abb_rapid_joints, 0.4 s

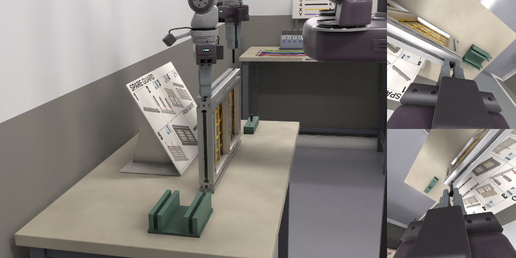R joints 1 33 -9 134 0 23 -143, 378 -194 337, -1 0 -100, 62 79 0, 12. L joints 3 22 32 109 0 17 -165, 383 205 272, 0 0 -100, -31 95 0, 12. Torso joints 957. Base. Camera 99 1432 537, 24 -93 -28, -97 -24 -3
T_ROB_R: MoveAbsJ [0.9,32.5,-9.3,133.6,0.1,23.4,-142.8], vmax, fine, tool0;
T_ROB_R: g_MoveTo 12.2;
T_ROB_L: MoveAbsJ [3.0,21.8,31.7,109.1,0.2,17.3,-165.3], vmax, fine, tool0;
T_ROB_L: g_MoveTo 12.1;
Set_torso [956.9];
Set_base [0.0,0.0,0.0];

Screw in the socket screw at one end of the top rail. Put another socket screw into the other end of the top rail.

T_ROB_R: MoveAbsJ [0.5,33.7,-8.5,133.6,-0.6,21.4,-142.3], vmax, fine, tool0;
T_ROB_R: g_MoveTo 0.3;
T_ROB_L: MoveAbsJ [3.0,21.7,31.7,109.2,-0.1,17.2,-164.9], vmax, fine, tool0;
T_ROB_L: g_MoveTo 0.0;
Set_base [0.1,0.0,0.0];
